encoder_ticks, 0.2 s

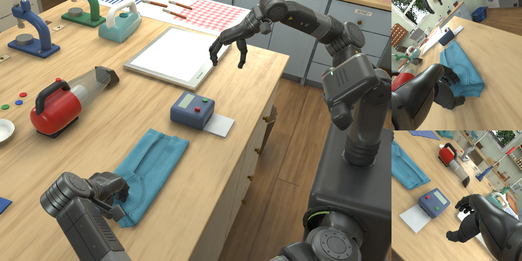R joints 149 67 -106 106 -78 78 -158, 481 -301 1072, 0 0 -100, 95 31 0, 65, tips 15 7 124, 21 87 126, 4 87 125, -12 88 122, -28 90 109. L joints 100 52 -81 77 128 -78 -64, 552 232 904, 0 -13 -99, -4 99 -13, 38, tips 15 -20 124, 21 -73 126, 4 -73 125, -13 -74 122, -27 -76 109. Torso joints 170. Camera 185 659 1649, 28 -70 -66, -90 -43 7
3739,2807,840,3249,1162,2933,252,65,15,7,124,21,87,126,4,87,125,-12,88,122,-28,90,109,3187,2639,1125,2923,3499,1164,1316,38,15,-20,124,21,-73,126,4,-73,125,-13,-74,122,-27,-76,109,170

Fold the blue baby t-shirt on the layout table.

3739,2807,840,3249,1161,2933,252,66,15,7,124,21,87,126,4,87,125,-12,88,122,-28,90,109,3181,2639,1125,2924,3497,1168,1314,39,15,-20,124,21,-74,125,4,-73,125,-12,-74,122,-27,-76,109,170
